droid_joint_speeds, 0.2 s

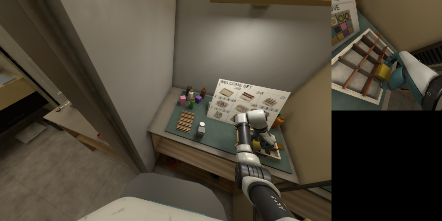R joints 33 16 58 -24 -100 86, 464 -473 75, -15 3 -99, -19 -98 0, 57, tips 15 11 124, 24 83 125, 7 83 125, -10 41 65, -22 39 59. Torso joints 436. Base. Camera 70 11 717, 65 13 -75, 20 -98 0

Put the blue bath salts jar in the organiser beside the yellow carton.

[-0.06, 0.02, 0.40, 0.00, -0.18, -0.29, 0.41, 0.000, 0.000, 0.000, 0.000, 0.000, 0.000, 0.000, 0.000, 0.000, 0.000, -0.005, 0.005, 0.000, 0.000, 0.000, 0.000, 0.000, 0.000, 0.00]
